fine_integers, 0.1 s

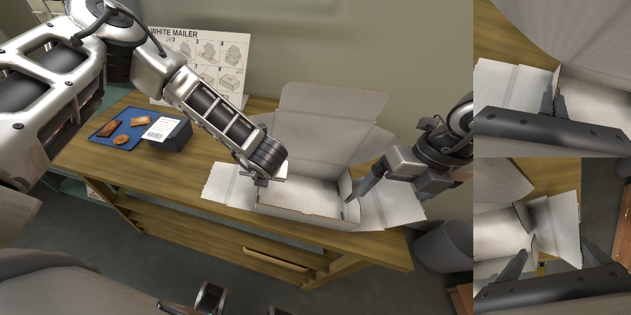R 409 -236 105, -1 0 -100, 11 -99 0, 100. L 440 45 30, 48 4 -88, 9 -100 0, 2. Base. Head 17 48. Camera 115 23 454, 64 19 -74, 29 -96 0
40919,-23649,10509,-31368,-1658,81,9974,44014,4523,2995,-30185,-1333,-7753,196,0,0,0,2951,8383

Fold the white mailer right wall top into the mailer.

39971,-23681,10060,-31357,-1645,121,9968,44048,4568,2783,-30125,-1369,-7896,0,-2,-3,0,2944,8378
